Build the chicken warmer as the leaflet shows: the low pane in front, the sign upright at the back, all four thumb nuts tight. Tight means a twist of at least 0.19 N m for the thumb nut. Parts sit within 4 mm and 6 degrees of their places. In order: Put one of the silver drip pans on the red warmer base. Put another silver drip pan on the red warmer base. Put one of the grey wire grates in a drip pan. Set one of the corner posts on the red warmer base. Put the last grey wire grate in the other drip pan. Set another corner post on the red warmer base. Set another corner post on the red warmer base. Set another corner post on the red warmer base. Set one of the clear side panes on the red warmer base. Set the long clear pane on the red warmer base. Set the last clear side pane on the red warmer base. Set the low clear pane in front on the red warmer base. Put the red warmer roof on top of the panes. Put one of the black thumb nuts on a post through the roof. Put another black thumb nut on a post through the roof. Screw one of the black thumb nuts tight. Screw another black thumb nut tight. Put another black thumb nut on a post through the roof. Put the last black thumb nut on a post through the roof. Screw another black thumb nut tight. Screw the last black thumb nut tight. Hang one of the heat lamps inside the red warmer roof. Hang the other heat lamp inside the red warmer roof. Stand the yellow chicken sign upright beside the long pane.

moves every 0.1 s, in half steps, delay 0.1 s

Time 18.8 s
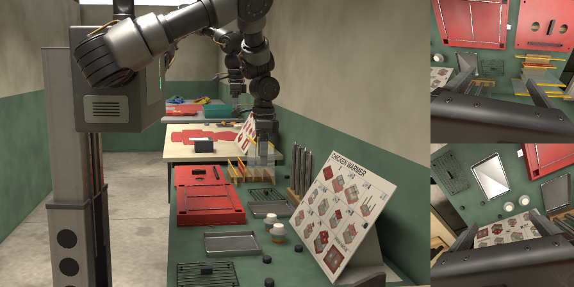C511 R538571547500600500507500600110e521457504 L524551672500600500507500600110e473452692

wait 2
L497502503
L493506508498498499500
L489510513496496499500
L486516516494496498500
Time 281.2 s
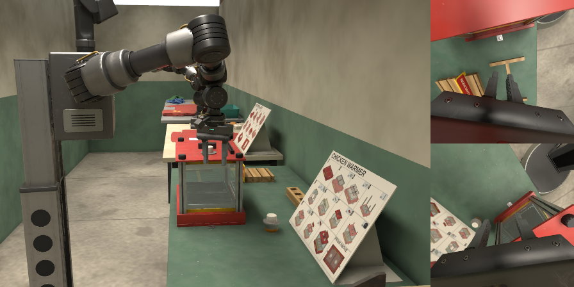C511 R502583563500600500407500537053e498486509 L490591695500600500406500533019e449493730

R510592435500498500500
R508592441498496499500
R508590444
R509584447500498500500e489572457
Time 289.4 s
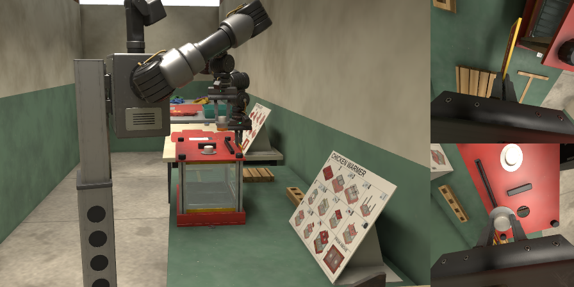C511 R504555641500600500400500498033e530465591 L529592691500600500400500491003e492496731

R441550534500490500500
R460542521502492501500
R477528511502496501500
R490516505
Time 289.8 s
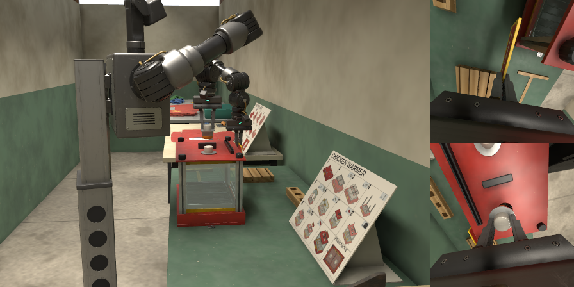C511 R493565648500600500400500492033e526471602 L529592691500600500400500491003e492496731

R497508500500498500500
hold
hold
R498508499
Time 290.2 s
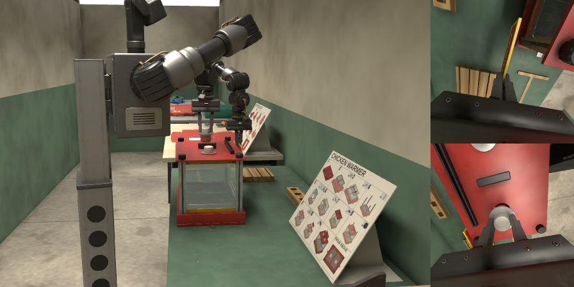C511 R493566648500600500400500491033e526472603 L529592691500600500400500491003e492496731

R498516499
R500518500
R500516500
R498514499
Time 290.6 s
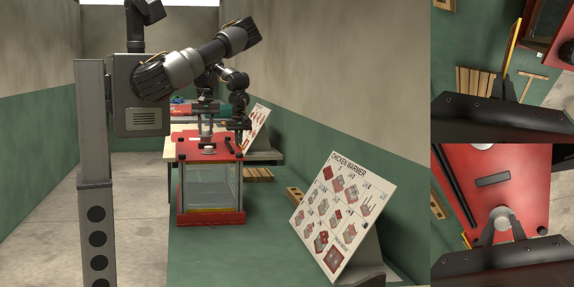C511 R493570648500600500400500491033e527475604 L529592691500600500400500491003e492496731

R498512499
hold
hold
hold
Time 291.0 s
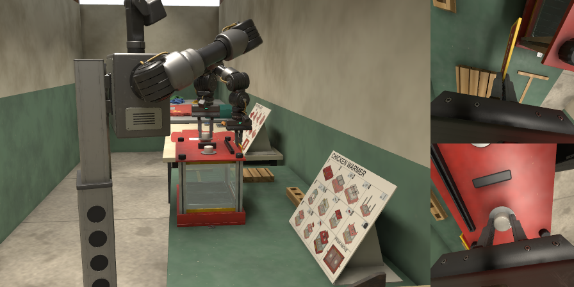C511 R492572648500600500400500491033e527476604 L529592691500600500400500491003e492496731

R500512500
R500524500
R500528500
R500522500
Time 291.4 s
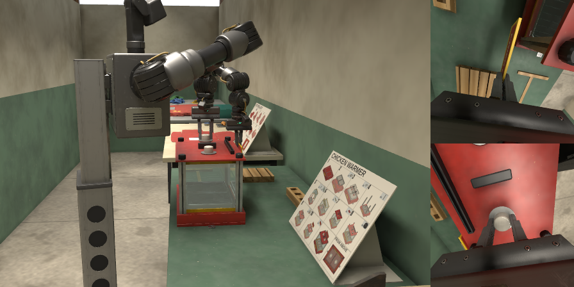C511 R492575648500600500400500491033e528479606 L529592691500600500400500491003e492496731

R498514499
R498506499501500498517
hold
hold
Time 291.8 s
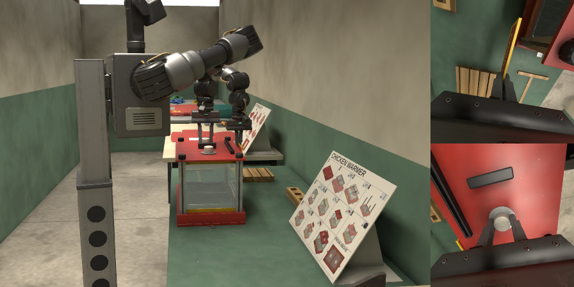C511 R492577648500600500400500491037e528481606 L529592691500600500400500491003e492496731

R500502500
R500496500
R500476500
R501454498e495464485
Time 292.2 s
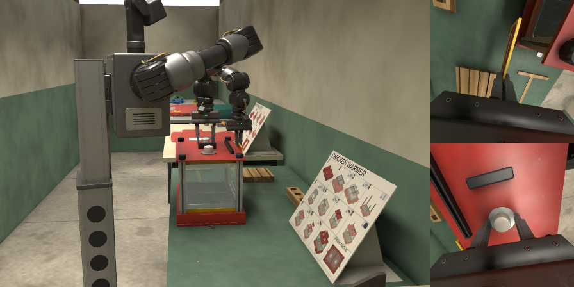C511 R492577648500600500400500491050e528479606 L529592691500600500400500491003e492496731

R511442496e496452475
R527438494e500452463
R553440491e509458450
R578448486e517466441
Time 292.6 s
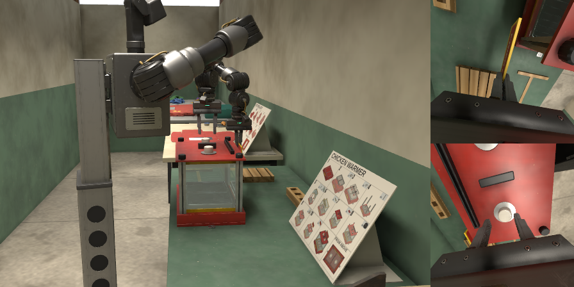C511 R496565647501600501400501491050e528470598 L529592691500600500400500491003e492496731

R595458482
R601468482
R602476483
R602482483
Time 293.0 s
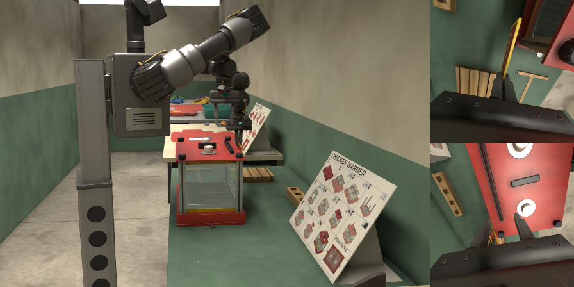C511 R517556644500600500400500491050e533466586 L529592691500600500400500491003e492496731

R604488482e511496467
R605494480e510498474
R605498480e510504482
R604502482e509510489
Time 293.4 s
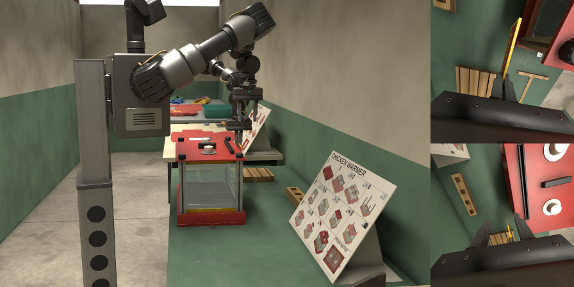C511 R539554640500600500400500491050e535466580 L529592691500600500400500491003e492496731

R601502482e507512498
R595500482e505510504
R576500487
R550500491
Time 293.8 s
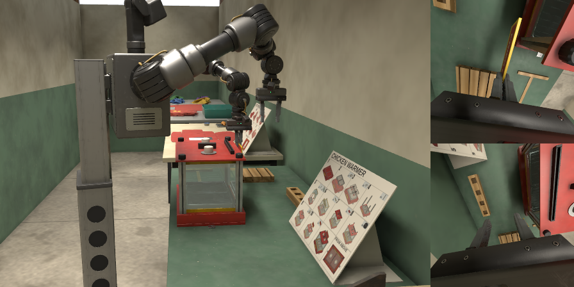C511 R560554636500600500400500491050e536469580 L529592691500600500400500491003e492496731

R524500497
hold
hold
hold
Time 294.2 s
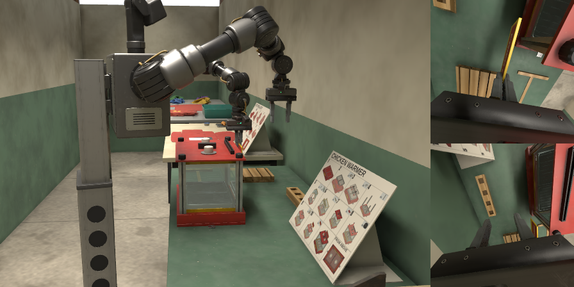C511 R565554635500600500400500491050e537469581 L529592691500600500400500491003e492496731

L501478490
L504454480
L505430467
L504414456
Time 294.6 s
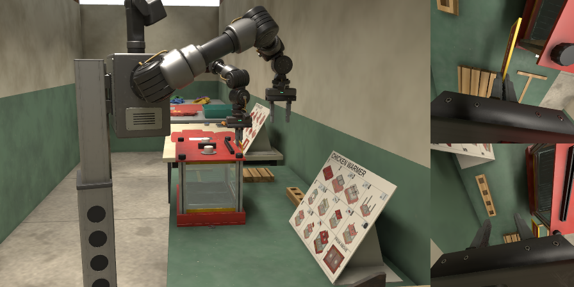C511 R565554636500600500400500491050e537469581 L529586688500600500400500491003e492490729

L501408450e499418459
L497408449e494414455
L489412443e494430458
L481418433e496440456
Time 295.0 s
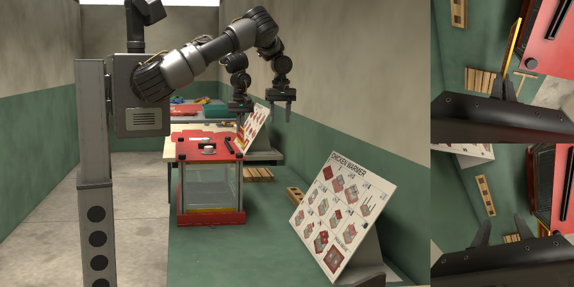C511 R565554635500600500400500491050e536469581 L529566677501600500400501491003e491474720

L474432424e494434447
L470444415e496440441
L467458410e503460442
L467468404e510474437
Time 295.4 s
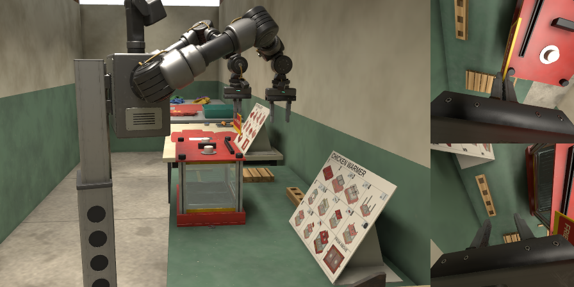C511 R565554635500600500400500491050e537469581 L524552661501600500400501491003e491463708

L469484401
L471498403502500501500
L477520411
L484538425503500500500
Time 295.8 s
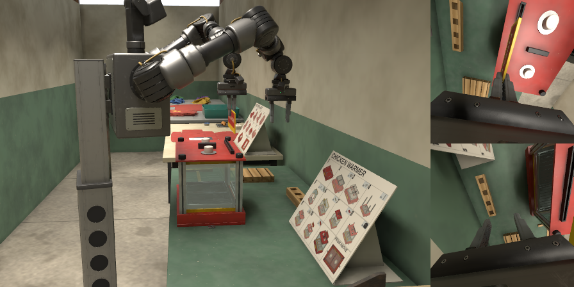C511 R565554635500600500400500491050e537469581 L517550640500600501400500491003e495462692

L488544450
L494536476502500501500
L498520493
L498508499
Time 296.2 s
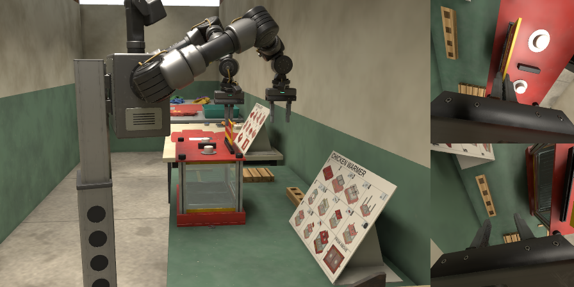C511 R565554635500600500400500491050e537469581 L515558631499600503400499491003e500466684

hold
hold
hold
hold
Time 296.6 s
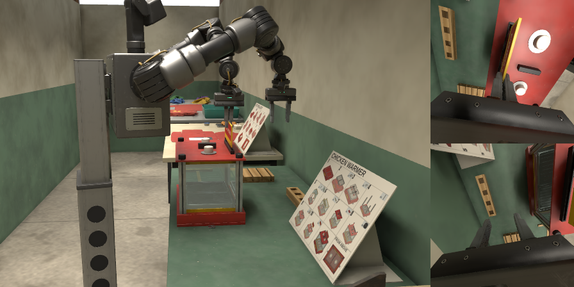C511 R565554635500600500400500491050e537469581 L515559630499600503400500491003e500467684

hold
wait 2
L500500503
hold
hold
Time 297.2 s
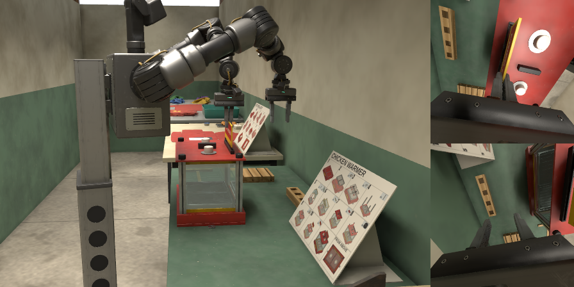C511 R565554635500600500400500491050e537469581 L515559631499600503400500491003e500467685

hold
L498508499
L500514500
L500514500
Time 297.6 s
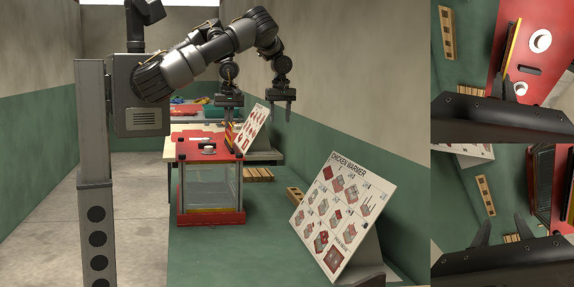C511 R565554635500600500400500491050e537469581 L515560631499600503400500491003e500468684

L500510500
L500506500
L502504501501500498500
L504502501
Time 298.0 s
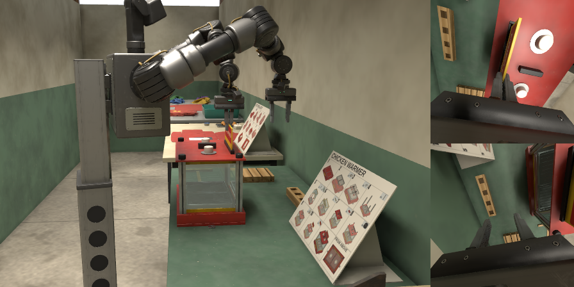C511 R565554635500600500400501491050e537469581 L515562631500600502400500491003e501469685

R501500498 L506502502
L506502500
L505500497
L502500494
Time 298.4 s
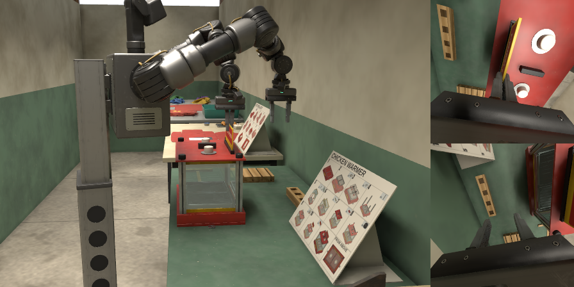C511 R565554635500600500400500491050e537469580 L516562631499600503400499491003e501469684

L499500492
L498502493497500497500
L500504497496500499500
L499506502
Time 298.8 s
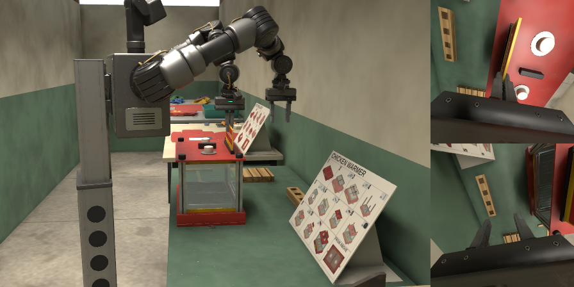C511 R565554635500600500400500491050e537469580 L516563630500600502400500491003e501470684

L500506503497500500500
L499504502497500500500
hold
hold
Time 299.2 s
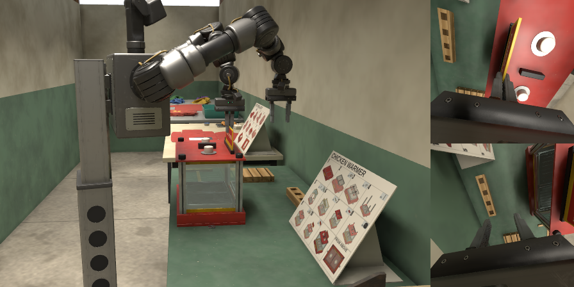C511 R565554635500600500400500491050e537469580 L516564630500600500400500491003e502471686

L499506502
L500512503
L500510503
L500506500500500500510
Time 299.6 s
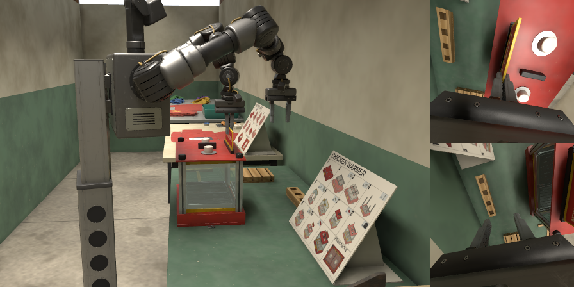C511 R565554635500600500400500491050e537469580 L516565630500600500400500491003e502472686

L500502500500500500506
hold
hold
L500500500
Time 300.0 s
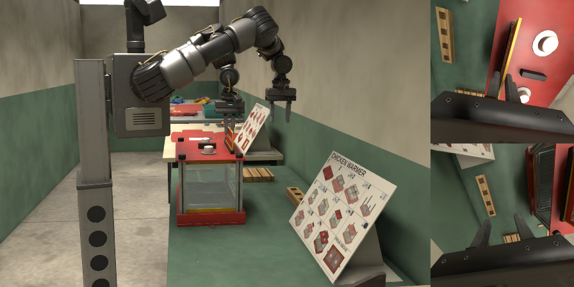C511 R565554635500600500400500491050e537469580 L516566630500600500400500491008e502472686

hold
L498496499
L498480499
L500460500
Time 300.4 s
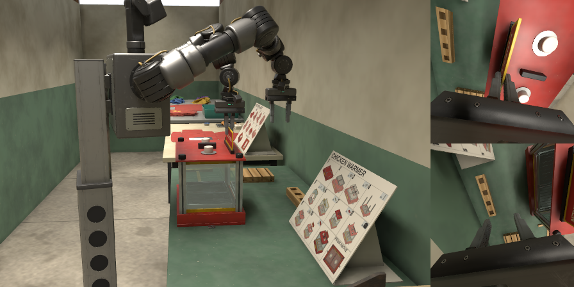C511 R565554635500600500400500491050e537469580 L516564630500600500400500491008e502471686

L496438499
L489424498500500500540e468444504
L476416495500500500540
L464414492500500500540
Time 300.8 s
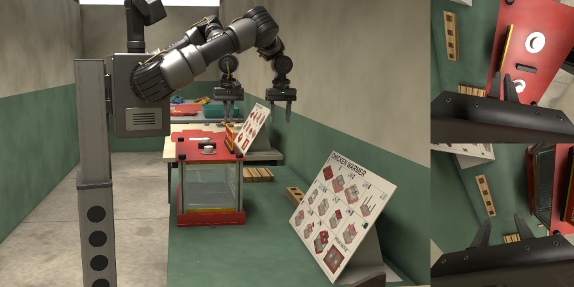C511 R565554635500600500400500491050e537469581 L513549630500600500400500491017e495460687

L458422490500500500540
L457430489500500500540
L465448491502500501540
L477466493502500501540
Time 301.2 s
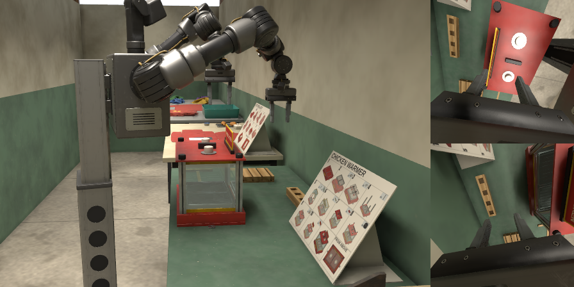C511 R565554635500600500400500491050e537469581 L505534628501600500400501491074e488451687

L490484496499500502536
hold
hold
hold
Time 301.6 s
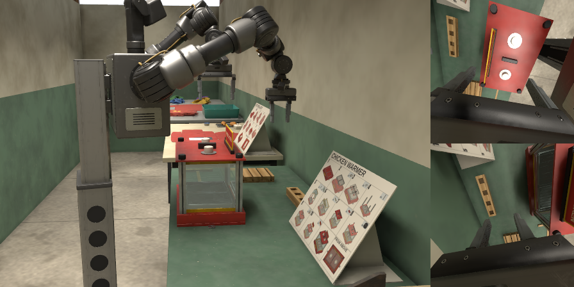C511 R565554635500600500400500491050e537469580 L503532627500600499400500491110e487450688

L498500499
hold
hold
hold
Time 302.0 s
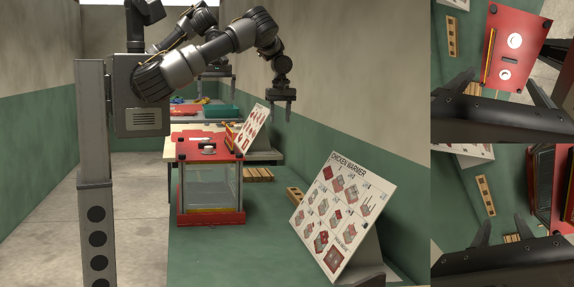C511 R565554635500600500400500491050e537469580 L503532627500600499400500491110e487450687

hold
hold
hold
hold
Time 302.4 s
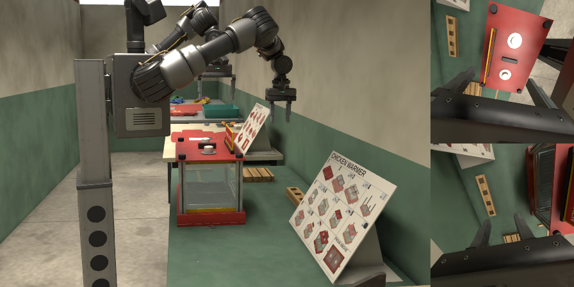C511 R565554635500600500400500491050e537469580 L503532627500600499400500491110e487450687

hold
hold
hold
hold
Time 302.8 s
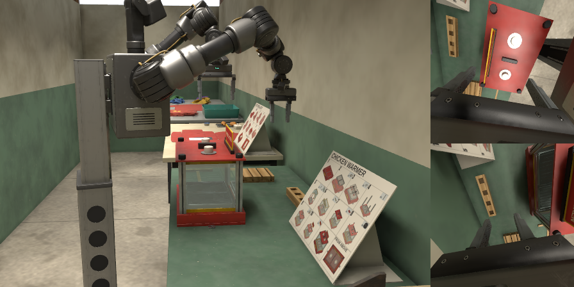C511 R565554635500600500400500491050e537469580 L503532627500600499400500491110e487450687

done
